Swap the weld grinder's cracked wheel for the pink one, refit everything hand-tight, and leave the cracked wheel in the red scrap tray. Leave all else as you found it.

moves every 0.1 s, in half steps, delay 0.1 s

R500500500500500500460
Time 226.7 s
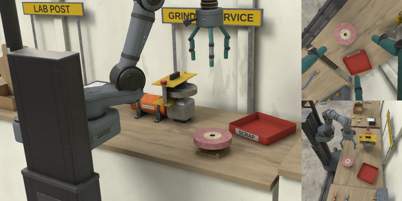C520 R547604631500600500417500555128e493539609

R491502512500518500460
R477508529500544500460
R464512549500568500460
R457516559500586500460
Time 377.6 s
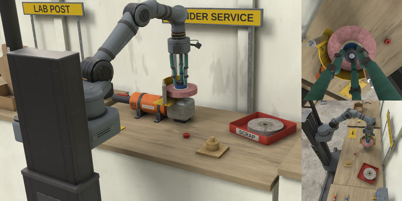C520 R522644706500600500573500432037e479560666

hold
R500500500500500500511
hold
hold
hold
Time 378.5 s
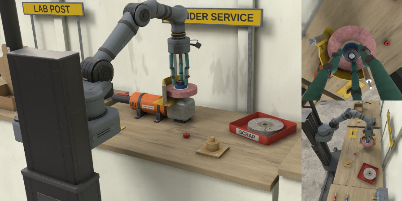C520 R522644706500600500581500442049e480560666

R500500500500390500500
R500500500502390499500
R500500500502390499500
R500500500500390500500
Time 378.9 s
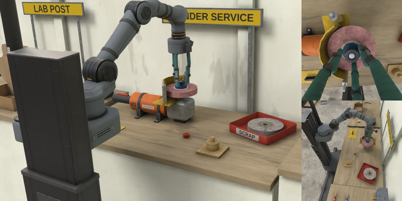C520 R522644706500600500598500518049e481558665

R500500500500392500500
R500500500500390500500
R500500500500390500500
R500500500499390498500
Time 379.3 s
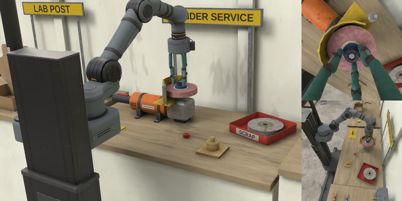C520 R522644705500600500562500578049e483556663

R500500500500390500500
R500500500500390500500
R502500499500390500500
R500500500500390500500
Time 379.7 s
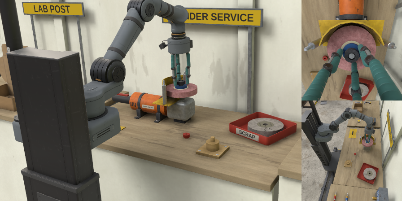C520 R522644706500600500485500599049e484555662

R500500500500390500500
R500500500500392500500
R500500500500390500500
R500500500500390500500
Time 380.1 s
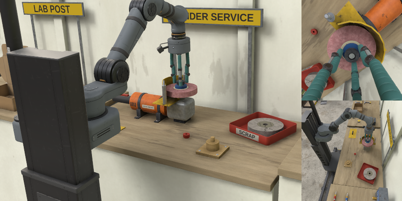C520 R522644705500600500412500547049e486555661

R500500500499390498500
R500500500499390498500
R498500501500390500500
R500500500500390500500
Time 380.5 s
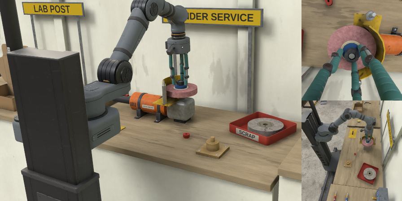C520 R522644705500600500406500467049e488555659

R500500500500390500500
R500500500500390500500
R500500500500390500500
R500500500499390498500
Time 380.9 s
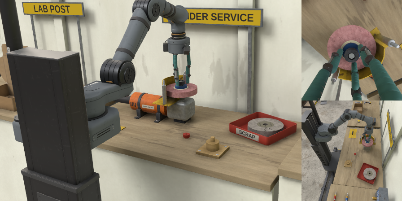C520 R522644706500600500460500408049e490555658

R500500500499398498500
R500500500500436500500
R500500500500476500500
hold
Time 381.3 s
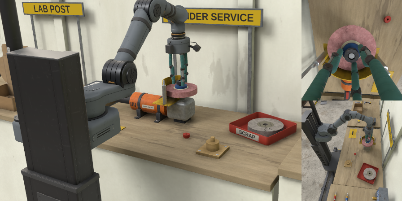C520 R522644705500600500526500404049e491556657

hold
R500500500500502500484
hold
hold
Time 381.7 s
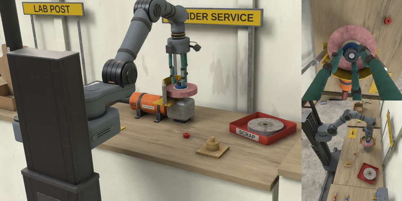C520 R522644706500600500528500404048e490556657

hold
hold
hold
R500500500500506500494
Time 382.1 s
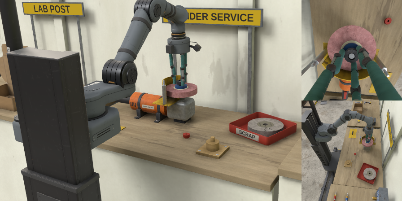C520 R522644705500600500528500404038e490556657

R500500500500546500500
R500500500501588502500
R500500500501606502500
R500500500501610502500
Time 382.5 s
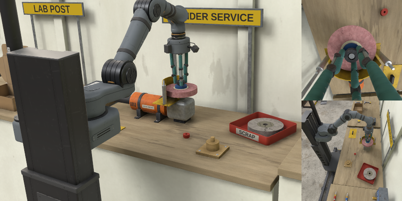C520 R522644705500600500495500400037e490555658

R500500500501610502500e490496510
R500500500501610502500
R500500500501612502500
R500500500501610502500
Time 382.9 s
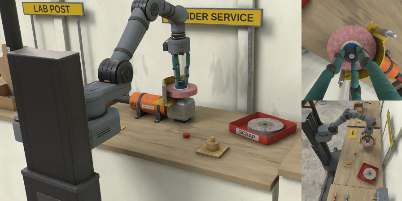C520 R522644705500600500424500435037e488555659

R500500500501610502500
R500500500501612502500
R500500500501610502500
R500500500501610502500
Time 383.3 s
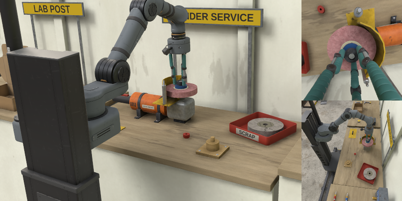C520 R522645705500600500401500512037e486555661

R500500500501610502500
R500500500501610502500
R500500500500610500500
R500500500500610500500
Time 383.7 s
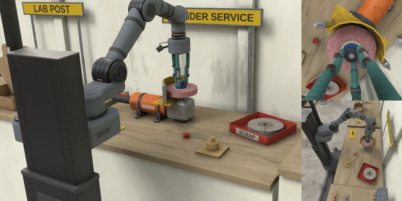C520 R522645705500600500433500575037e485555662

R500500500502610499500
R500500500502610499500
R500500500501612502500
R500500500501612502500
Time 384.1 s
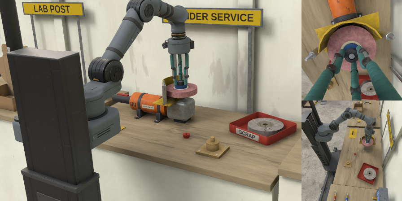C520 R522645705500600500519500598037e483556663

R500500500500610500500
R500500500500610500500
R500500500500610500500
R500500500500610500500
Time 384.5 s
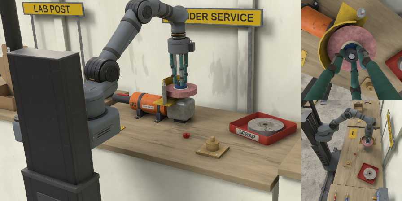C520 R522645706500600500585500552037e482557664

R500500500500610500500
R500500500501610502500
R500500500503610500500
R500500500500604500500
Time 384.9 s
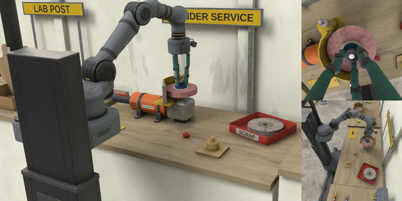C520 R522645706500600500596500473037e480559665

R500500500500564500500
R500500500500524500500
hold
hold
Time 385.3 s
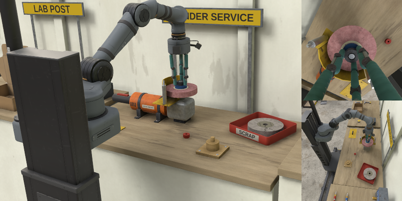C520 R522645706500600500572500431037e479560666

R500500500500498500511
hold
R500500500500500500500
hold
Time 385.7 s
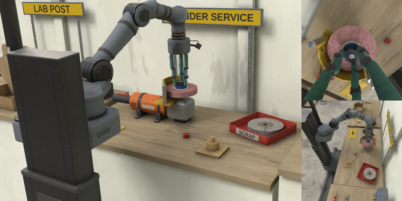C520 R522645706500600500572500431042e479560666

R500500500500492500500
R500500500500454500500
R500500500500414500500
R500500500500394500500
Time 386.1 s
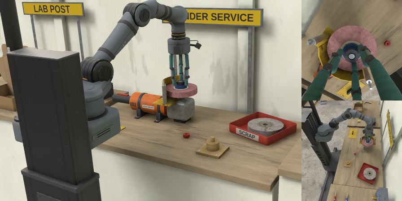C520 R522645706500600500581500441049e480560666

R500500500500390500500
R500498500500390500500
R500500500500390500500
R500500500500390500500
